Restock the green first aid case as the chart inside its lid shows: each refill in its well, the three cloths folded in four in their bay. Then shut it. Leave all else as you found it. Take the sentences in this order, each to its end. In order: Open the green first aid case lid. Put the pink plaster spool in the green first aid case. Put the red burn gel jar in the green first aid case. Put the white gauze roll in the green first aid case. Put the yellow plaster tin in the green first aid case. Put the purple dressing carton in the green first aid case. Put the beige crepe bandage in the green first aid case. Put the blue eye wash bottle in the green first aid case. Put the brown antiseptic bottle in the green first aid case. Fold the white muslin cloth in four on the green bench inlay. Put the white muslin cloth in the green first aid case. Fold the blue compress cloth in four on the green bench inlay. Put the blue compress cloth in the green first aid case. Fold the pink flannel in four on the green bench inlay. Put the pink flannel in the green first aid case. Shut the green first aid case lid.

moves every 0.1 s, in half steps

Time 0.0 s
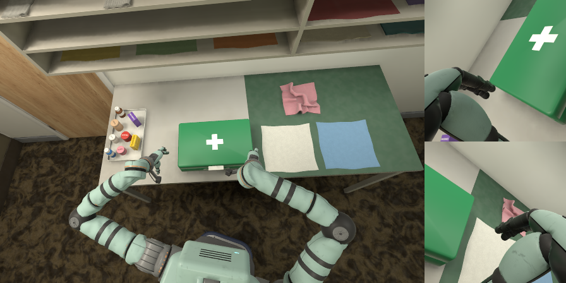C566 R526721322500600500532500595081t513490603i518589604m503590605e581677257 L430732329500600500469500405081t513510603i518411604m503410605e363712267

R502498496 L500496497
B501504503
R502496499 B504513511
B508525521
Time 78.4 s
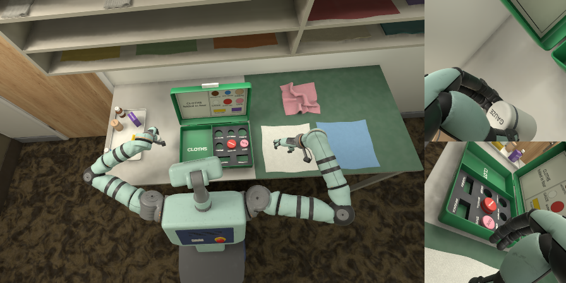C566 R569753348500600500409500542048t513509604i518569606m503570605e606723271 L413760371500600500513500401030t513483604i518441605m504441605e350737316

L593496494502514499500e548506583
L597496496499516498500e557504585
L601498495499516498500t502486497e567502585
L604498495500516497500e573502579
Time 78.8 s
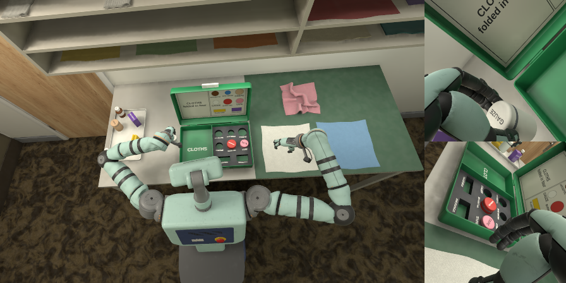C566 R569753349500600500409500542048t513509604i518569606m503570605e606723271 L436760371499600500501500400030t513483604i518441605m504441605e363737334

L607498495502518499500e582500574
L608500497502520499500e587502568
L607498498500520497500e591506559
L601500498500518497500e590512549
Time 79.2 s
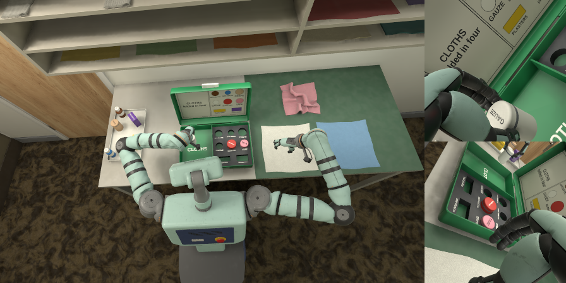C566 R569753348500600500409500542048t513509604i518569606m503570605e606723271 L460761371499600500487500401030t514483604i518441605m504441605e382736350

L598500497500518497500e588516541
L590500497500516497500e583520532
L582502498500516497500e576524524
L572502498500514497500e567522516
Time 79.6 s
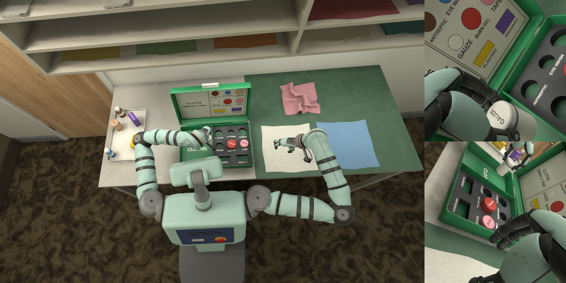C566 R569753348500600500409500542048t513509604i518569606m503570605e606723271 L480761371499600500475500403030t514483604i518441605m504441605e401738357

L562502499500510497500e557524511
L547502499500508497500
L534504500500506497500
L521512500
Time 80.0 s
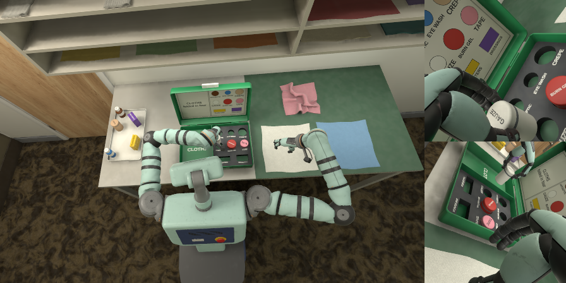C566 R569753348500600500409500542048t513509604i518569606m503570605e606723271 L490763371500600500470500405030t514483604i518441605m504441605e412740359

L510520499502502499500
L504534499
L503548497
L502548499e502554496
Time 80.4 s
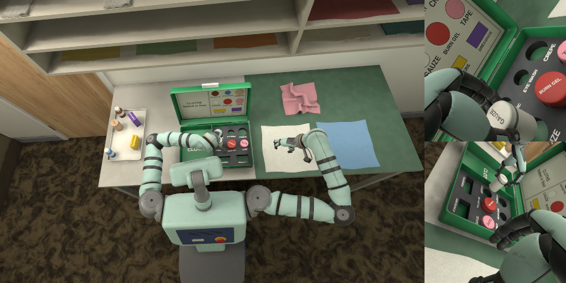C566 R569753348500600500409500542048t513509604i518569606m503570605e606723271 L492772371500600500469500405030t514483604i518441605m504441605e413747359

L500536497e500546494
L499520496
Lt500486497m500505499
hold
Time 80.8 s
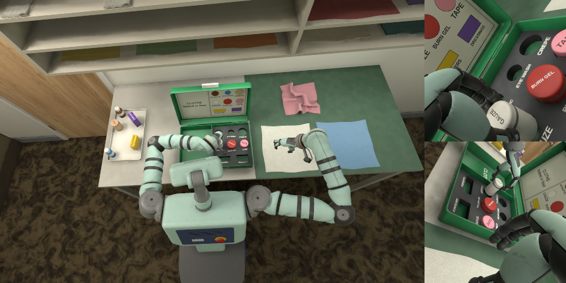C566 R569753348500600500409500542048t513509604i518569606m503570605e606723271 L492776371500600500469500405030t514483604i518441605m503441606e413753358

hold
hold
hold
L496496498
hold
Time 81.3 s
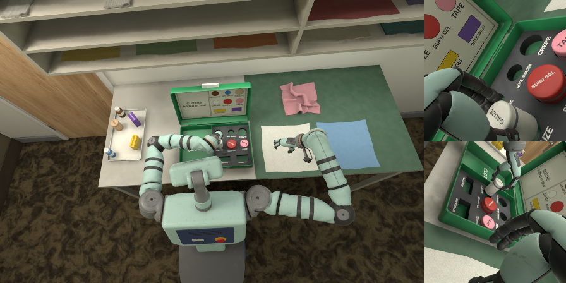C566 R569753348500600500409500542048t513509604i518569606m503570605e606723271 L492776371500600500469500405030t513483604i518441605m503441606e413753358

hold
L499498498
L497500500
L497502500
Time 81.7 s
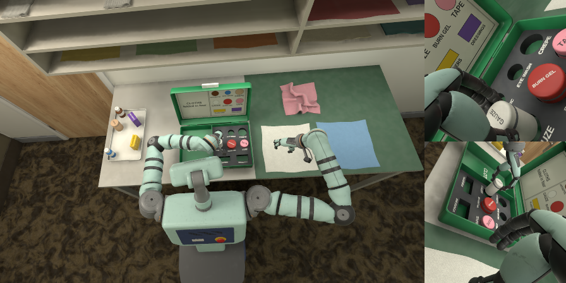C566 R569753348500600500409500542048t513509604i518569606m503570605e606723271 L492777371500600500469500405030t513483604i518441605m503441606e413753358

L499504498
L499508498
L497510497
L497510497
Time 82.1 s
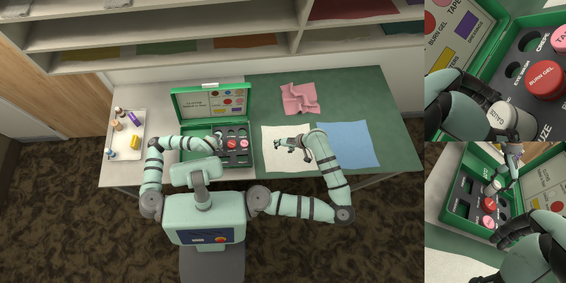C566 R569753348500600500409500542048t513509604i518569606m503570605e606723271 L492779371500600500469500405030t513483604i518441605m503441606e413755358

L499510498
L499512498
L497514497
L497512497
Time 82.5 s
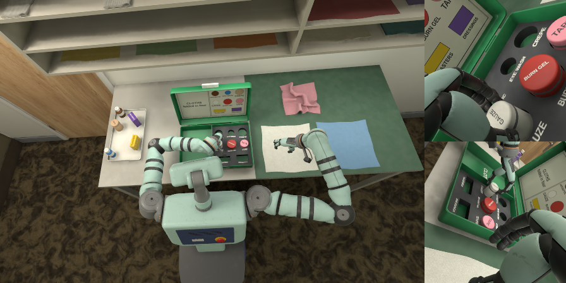C566 R569753348500600500409500542048t513509604i518569606m503570605e606723271 L491783371500600500469500405030t513483604i518441605m503441606e412758357

L499508498
hold
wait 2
Lt500493499i500505499m500503499
Lt501500500i500501500m500501500
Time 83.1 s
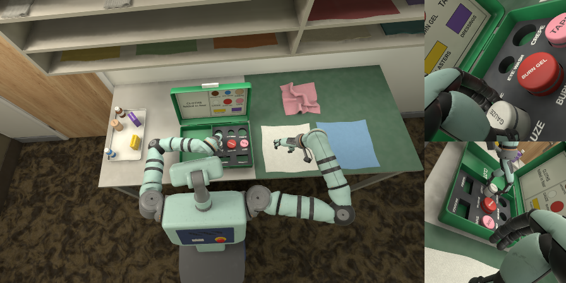C566 R569753348500600500409500542048t513509604i518569606m503570605e606723271 L492784371500600500469500405031t513484605i518440605m503441606e412759357

Lt500501500i500499500m500499500
Lt500501500i500498500m500498500
Lt500501500i500497500m500497500
Lt500502500i500497500m500497500
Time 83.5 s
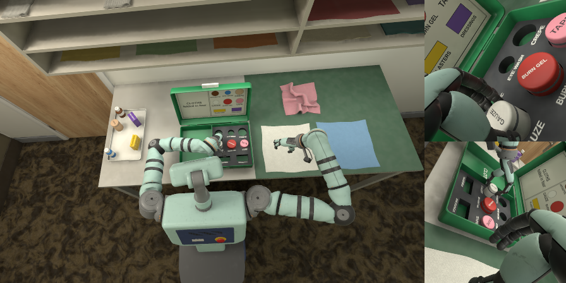C566 R569753348500600500409500542048t513509604i518569606m503570605e606723271 L492784371500600500469500405036t514486605i518438606m503439606e412759357

Lt499508500i500492500m500490500
Lt499507500
Lt499503500m500494500
Lm500498499
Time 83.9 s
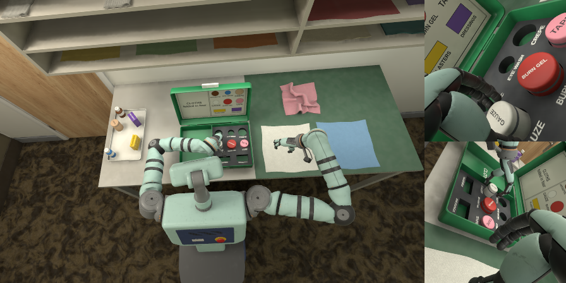C566 R569753348500600500409500542048t513509604i518569606m503570605e606723271 L492784371500600500469500405049t513492605i518431606m503430606e412759357

L497492497
L497484497
L499474498
L499460498
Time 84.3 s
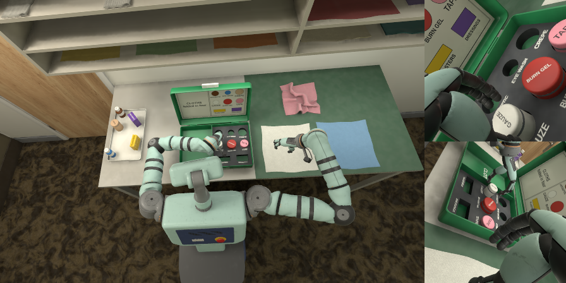C566 R569753348500600500409500542048t513509604i518569606m503570605e606723271 L491780371500600500469500405049t513491605i518430606m503430605e412756357

L497464497e505480503
L499482496
hold
L499496498
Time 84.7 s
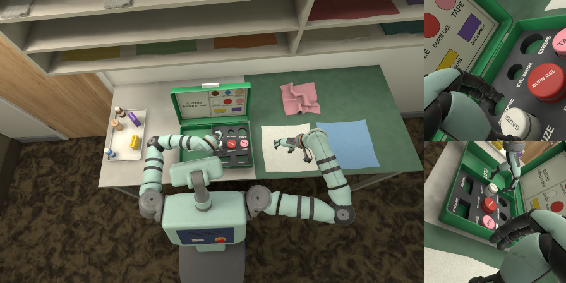C566 R569753348500600500409500542048t513509604i518569606m503570605e606723271 L492777371500600500469500405049t513491605i518430606m503430605e413753358

hold
L495490497
L488478495
L476468494t500501500i500499500
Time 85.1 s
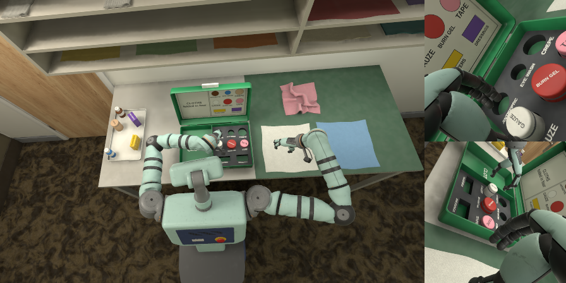C566 R569753348500600500409500542048t513509604i518569606m503570605e606723271 L490774371500600500469500405049t513491605i518430606m503430605e412751358

L465466493
L455472494t500503500i500497500m500497500
L449480496e455496494
L443486499500498500500t500504500i500496500m500496500e451504489
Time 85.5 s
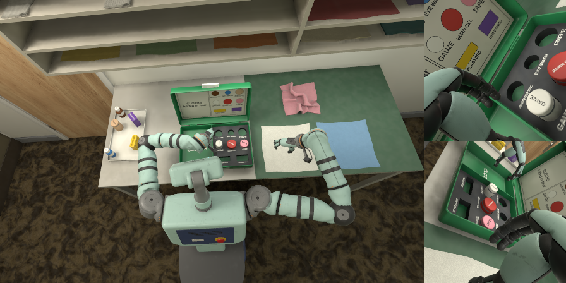C566 R569753348500600500409500542048t513509604i518569606m503570605e606723271 L480769370500600500469501405054t512494605i518428606m503427605e403747357

L439488500e447502485
L436488499498496501500t500504500i500496500m500496500e445502482
L435490501
L433492502500498500500t500505500i500496500m500496500
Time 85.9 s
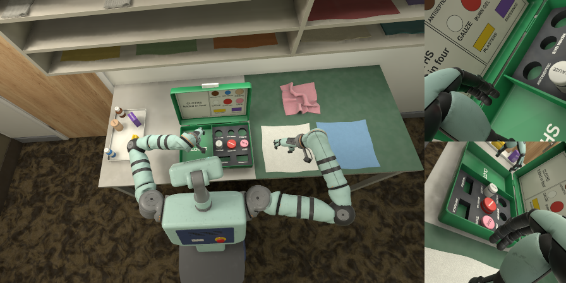C566 R569753348500600500409500542048t513509604i518569606m503570605e606723271 L466767371500600500471500404062t512498605i518423606m503423605e390748353

L430492502500496500500
L428492502500494503500t500505500i500496500m500496500
L426492503e442512463
L423492503500496500500t500504500i500496500m500495500e442520457
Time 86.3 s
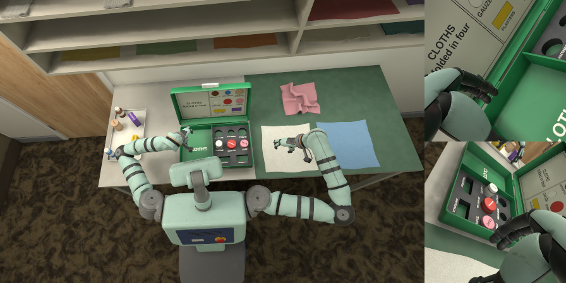C566 R569753348500600500409500542048t513509604i518569606m503570605e606723271 L450766372500600500474500403071t512503605i518419606m503419605e376749345

L422494504500494500500e441516453
L422496504t500504500i500496500m501495500e444512448
L422496504498496501500e447512445
L420496502498494501500t501503499i500496499m500496500e452512444
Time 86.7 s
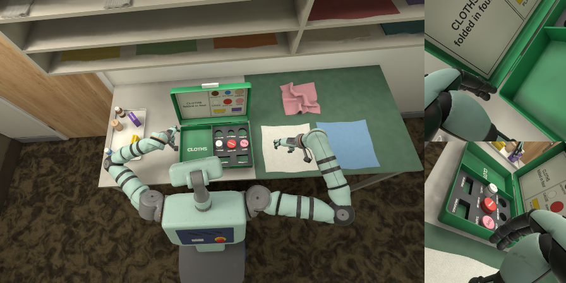C566 R569753348500600500409500542048t513509604i518569606m503570605e606723271 L432765373501600500477500403081t512508604i518414605m504414605e362752333

L422496504501494502500e456512443
L422496504501496502500t500503499i500497499m500497500e460512442
L422498504500496500500e465512441
L416500504500494500500e469514440
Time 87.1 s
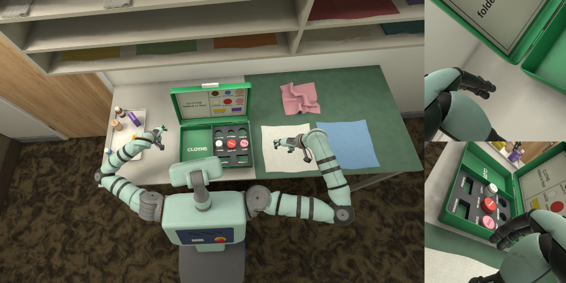C566 R569753348500600500409500542048t513509604i518569606m503570605e606723271 L414765374501600500481500402081t513510603i518411604m504411605e353754320

L407500506500494503500m500499500e473520441
L402502505500494503500e480526443
L396506508500494500500e486532446
L396508508500494500500e492534454
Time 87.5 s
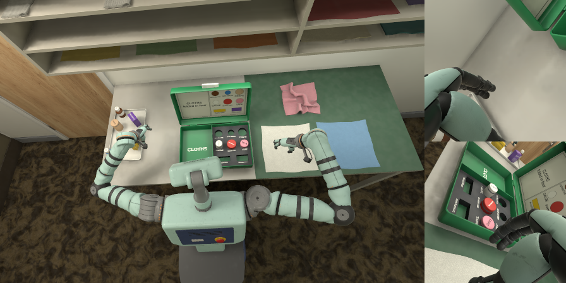C566 R569753348500600500409500542048t513509604i518569606m503570605e606723271 L392767376501600500485500401081t513511603i518411604m504410605e347760306

L399512508500494503500e497534466
L409512507500494503500e502532477
L423514506e504530486
L443514504500496503500e505524490
